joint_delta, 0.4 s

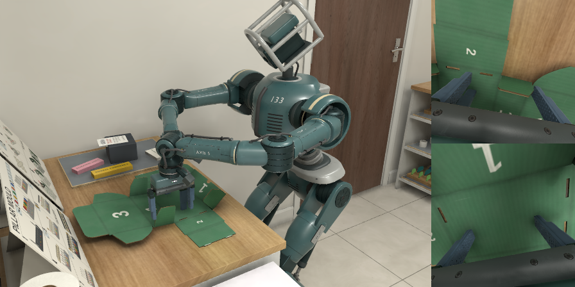R joints 89 10 -96 78 -90 84 -113, 491 4 15, 1 0 -100, -1 100 0, 110. L joints 91 23 -92 73 91 -88 -42, 553 116 51, 1 0 -100, 100 -3 1, 110. Torso joints 263. Base. Camera 979 1086 709, -47 -79 -39, -85 52 -1

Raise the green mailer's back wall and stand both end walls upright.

R486499491494493488500501 L518527517563535455538500 T499 B500500500
